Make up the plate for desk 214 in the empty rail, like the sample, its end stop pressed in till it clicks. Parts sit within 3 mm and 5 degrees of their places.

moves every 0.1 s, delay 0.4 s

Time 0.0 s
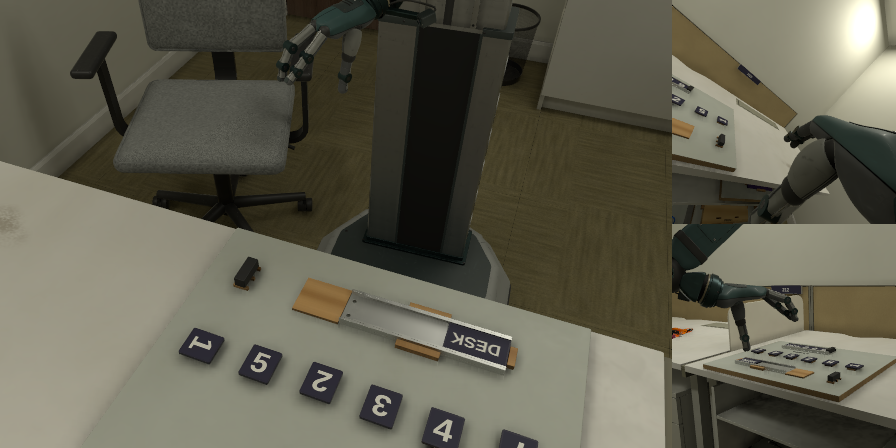C545 R491617450465588468430452447096t515488623i521606624m504606625e479520446

hold
R500502500
R500508500e500508500
R500516500e500517500
R500523500e500523500
R500527500e501526501
R500524500e501524501
R500522500e500522500
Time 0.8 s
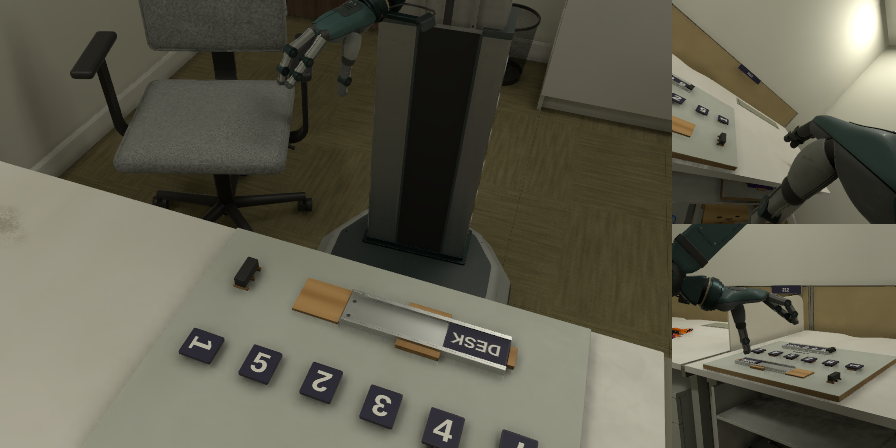C545 R491620450465588468430452447096t515488623i521606624m504606625e480524446

R500521500e500521500
R500520500e500520500
R500518500e500518500
R500517500e500518500
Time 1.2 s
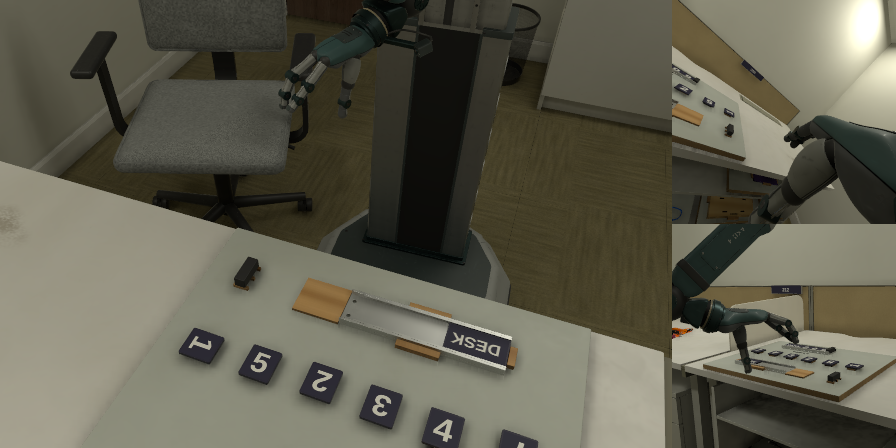C545 R491631450465588468430452447096t515488623i521606624m504606625e480535446

R500515500e499516499
R500509500e499510499
hold
hold
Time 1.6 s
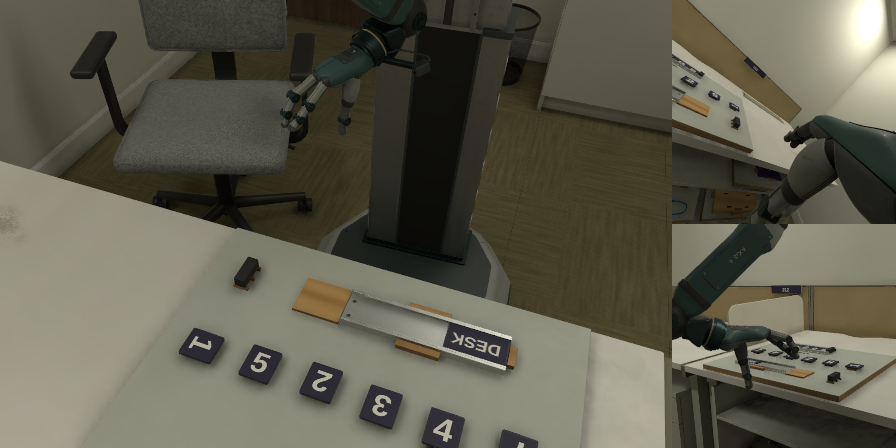C545 R491639450465588468430452447096t515488623i521606624m504606625e480543446

hold
hold
hold
Rm500498500
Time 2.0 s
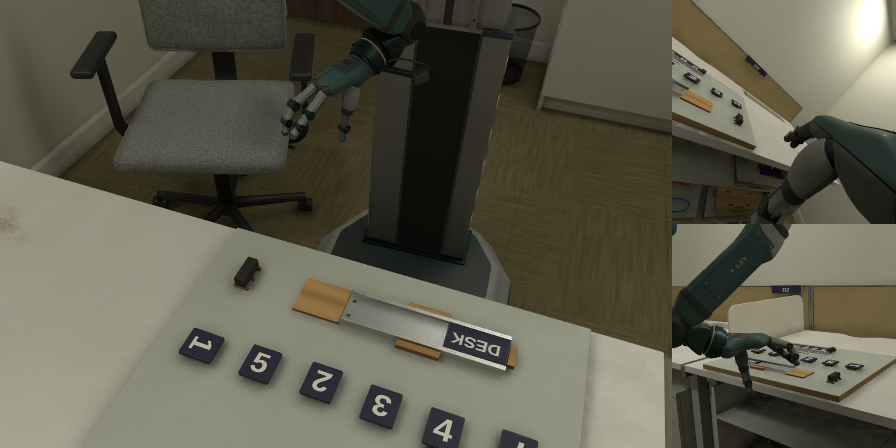C545 R491641450465588468430452447096t515488623i521606624m504606625e480545446

Ri498500500m500481499
Ri496500500m500456485
Ri495500500m501445462
Rm502460457
Ri498500500m502483470
hold
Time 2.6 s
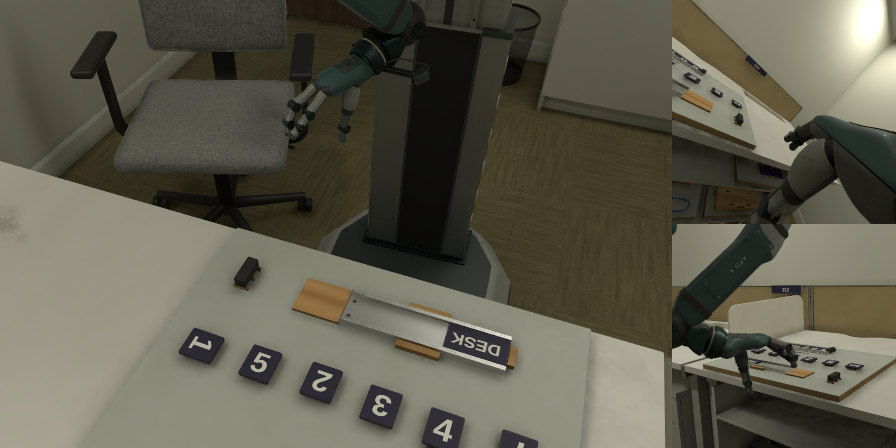C545 R491642450465588468430452447091t515488623i519605624m504583622e480545446

Rm500499494
Rt500501500i500499500m500500495
R500500495500499500500t500512501i500489501
R499499488500496500500t500513501i500487501
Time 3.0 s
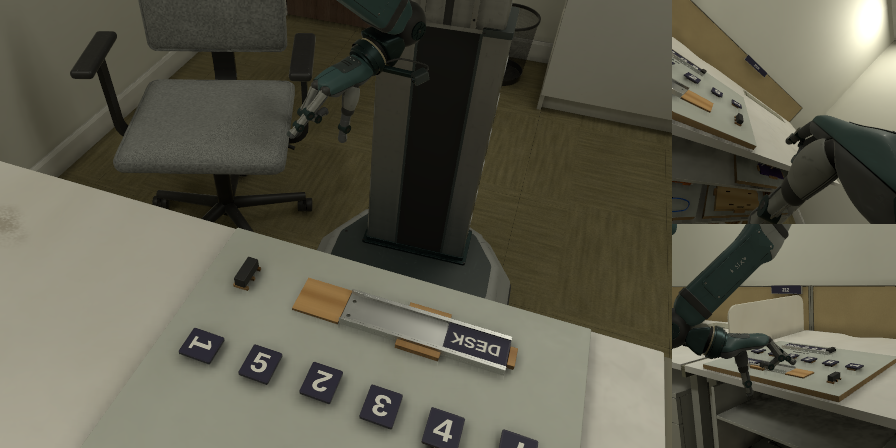C545 R491642450465588468430452447072t515488623i516605624m506544579e480545446

R498498476500493500500t500509502i500491502m500500499
R498498463499490501500t501526500i501475500m500500497
R498498450498488502500t500510501i500490501m500500499
R498498440497486502500t501525497i501476497m500500498
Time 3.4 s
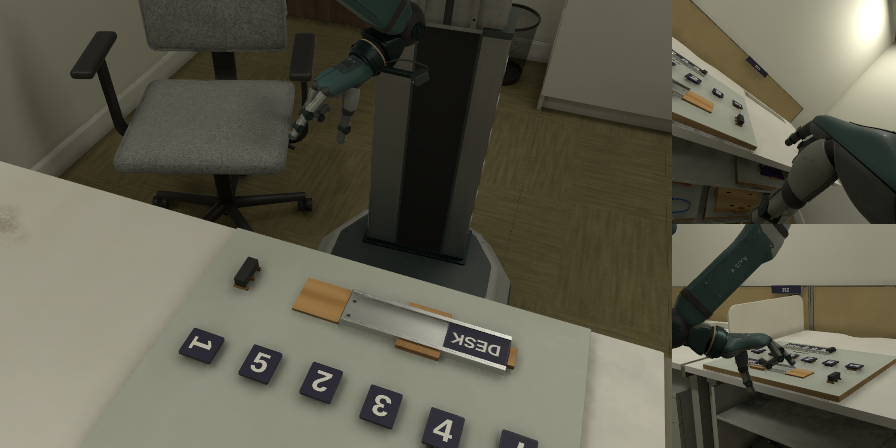C545 R491641448466588467431452445057t515498624i516595625m506544575e481544444

R500500434497486503500t499491499i499510499m500500502
R501501432496487503500t499487499i499514499
R502503432496489502500i499517500
R503506433498490501500
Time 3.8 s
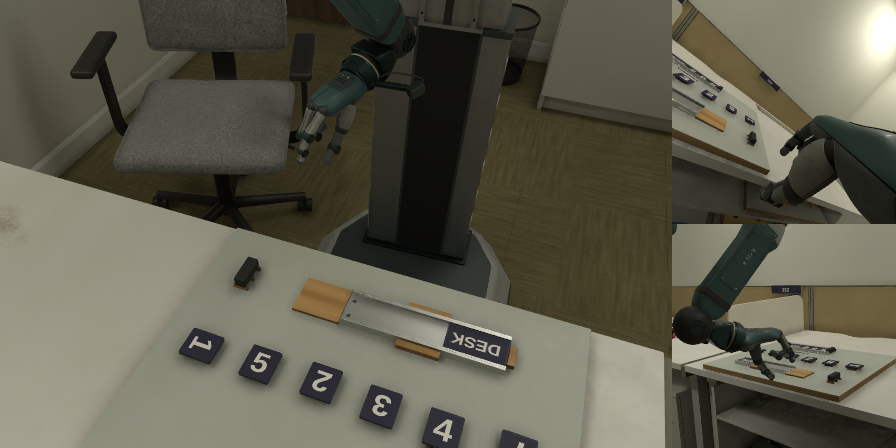C545 R490641428470586459442450436028t516516625i516576626m506544573e489535433

R503508434501491500500
R503509434505492498500
R503510437509493496500
R503510441512494494500
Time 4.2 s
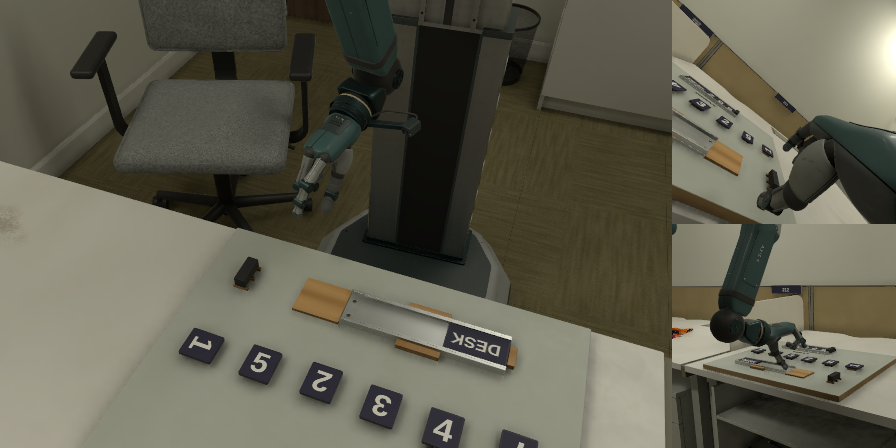C545 R491642398475583451456445429047t515504624i515590625m506544574e501529424

R503511447514495493500
R503511453516496493500
R502510459518496493500
R502509463518497493500
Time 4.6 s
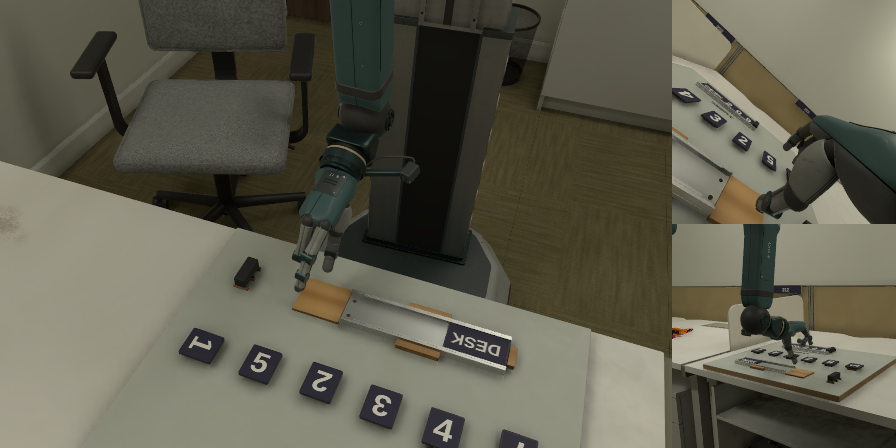C545 R492647372484590458462456419049t515503624i515590626m506544574e509524420

R502509469516498494500
R501508475514498495500
R501506481511499496500
R501504488508499497500
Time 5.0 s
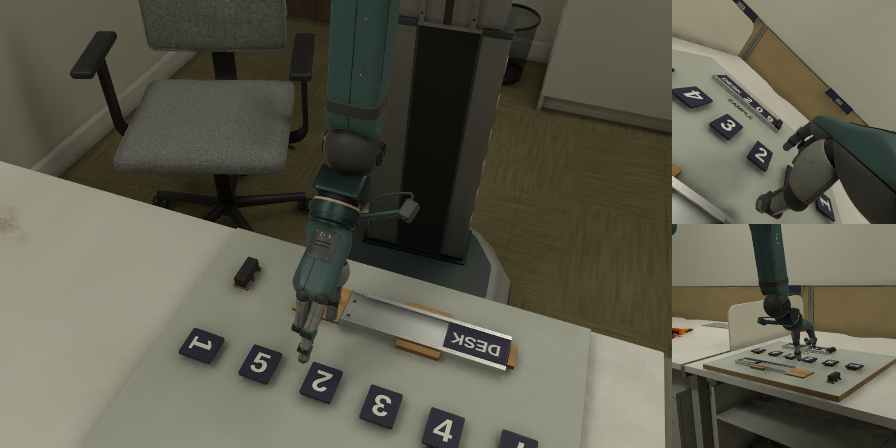C545 R494652354495598481463481409049t515503624i515590626m506544574e514523418

R500502494
R500501498
R500500500500500500500
R500500500
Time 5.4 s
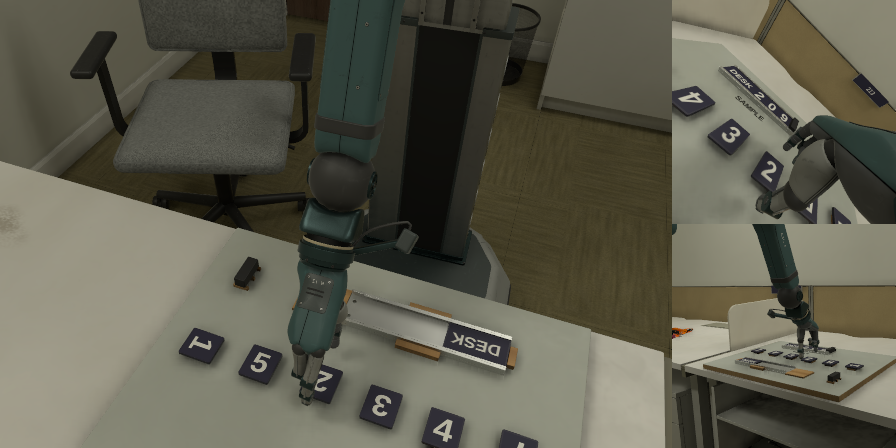C545 R494655346501600498464499407049t515503624i515590626m506544574e515527418

Rt500502500
R500504500t500505500i500496500
R499509501t500505500
R499512501t500505500i500496500
R499512500t500506500i500495500m500500499
R500508500t501521498i501480498m500500497
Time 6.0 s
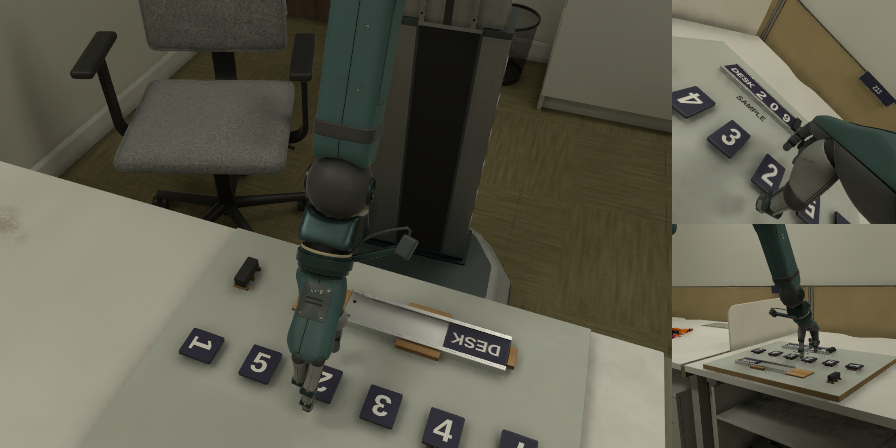C545 R495655345502600499465500406048t515504624i515590626m506544574e515528418

R500504500t501508500i501492500m500500499
Rt500494500i500505500m500500501
Rt500490500i500509500
Rt500492500
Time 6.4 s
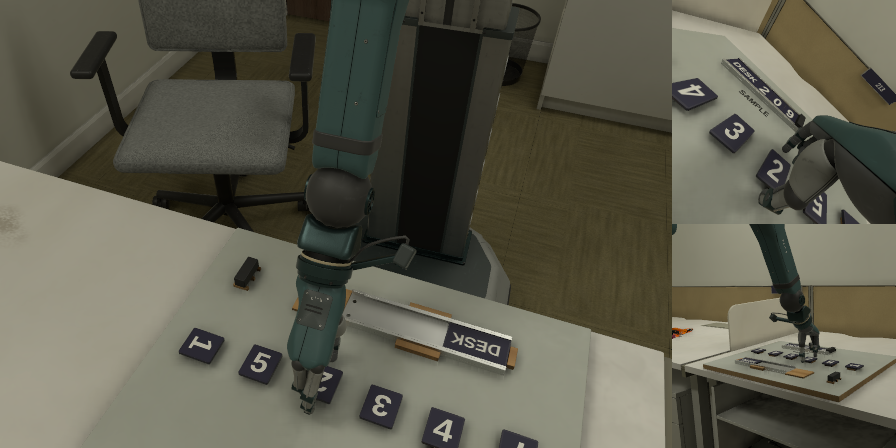C545 R494660345502600499465500406037t515512624i515583626m506544574e515533418

Rt500508500i500492500
Rt500514500i500488500
Rt500513500i500488500
Rt500501500i500499500
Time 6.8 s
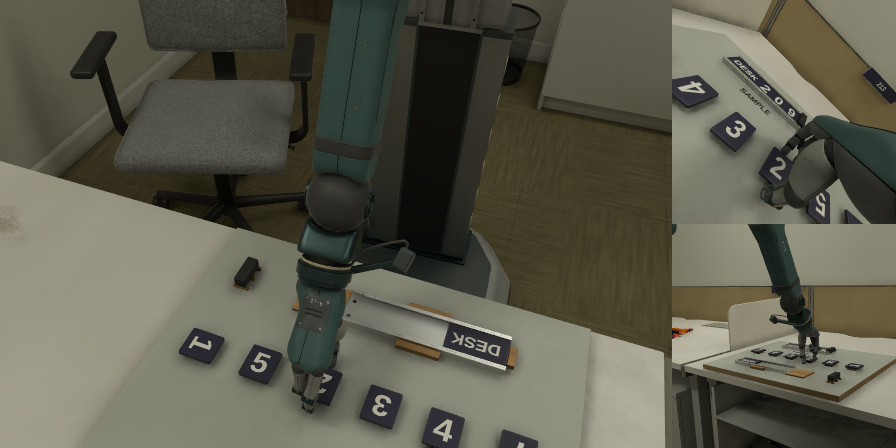C545 R494660345502600499465500406038t515510624i515583625m506544574e515533418

Rt501504499i501495499m500500497
Ri501494499
Rt500507499i500493499m500500497
Rm500500497
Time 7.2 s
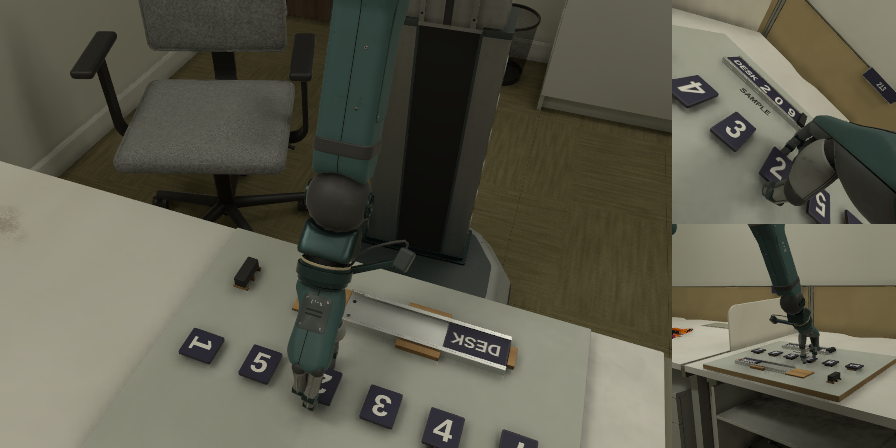C545 R494660345502600499465500406028t515517625i515577626m506544574e515533418

Rm500500497
Rm500500497
hold
R500499500m500500497
R500495501
